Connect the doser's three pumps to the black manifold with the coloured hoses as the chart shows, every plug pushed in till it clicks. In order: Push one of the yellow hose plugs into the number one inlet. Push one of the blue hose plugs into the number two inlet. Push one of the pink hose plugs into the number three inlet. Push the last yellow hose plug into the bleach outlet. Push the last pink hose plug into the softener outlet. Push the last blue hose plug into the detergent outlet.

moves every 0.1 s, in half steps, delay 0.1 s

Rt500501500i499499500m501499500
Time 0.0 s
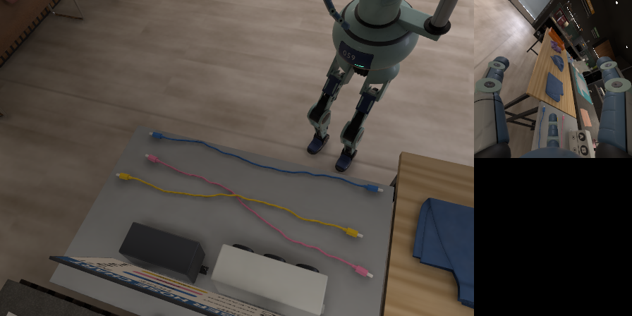C559 R573651462585522452461466415142t500418647i571541647m429541647e589594521

Rt500505500i493496501m507496501
Rt500523506i477487506m523487506
Rt500539507i474485505m526485505
Rt500539504i474485503m526485503
Rt500537499i474485499m526485499
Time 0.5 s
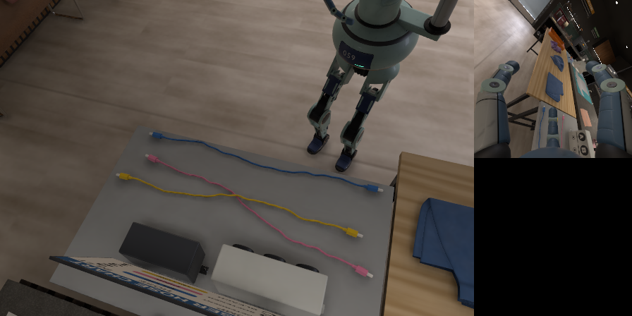C559 R573651462585522452461466415105t500440652i553530651m447530651e589594521

Rt500526496i476486497m526485497
Rt500519494i481489495m523487495
Rt500511495i488493496m516491496
Rt500505497m509495497
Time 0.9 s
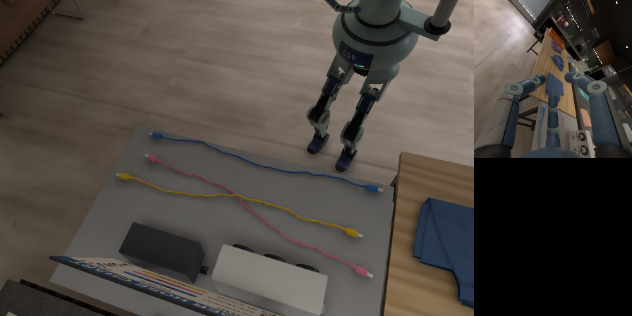C559 R573651462585522452461466415039t500477651i527515650m474515650e589594521

hold
hold
hold
B506497505
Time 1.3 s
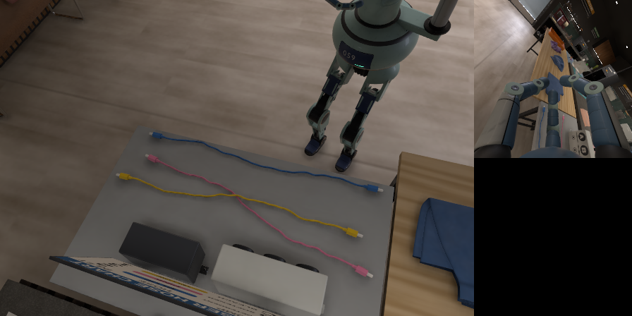C559 R573651462585522452461466415019t500484647i518510647m486508647e589594521

B516492512
B527488520
B536484528
B544480534
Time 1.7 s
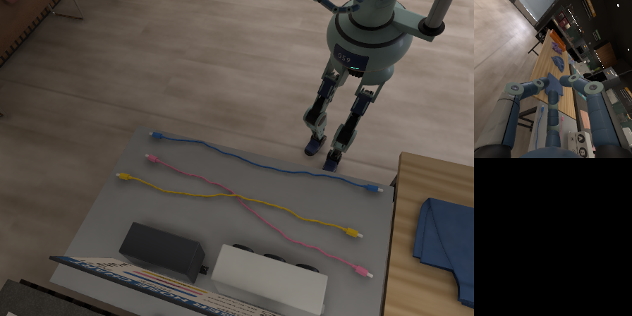C559 R568650457587522456465466413019t500484647i518510647m486508647e583594517

B551477539
B555475542
B558474545
B560474546
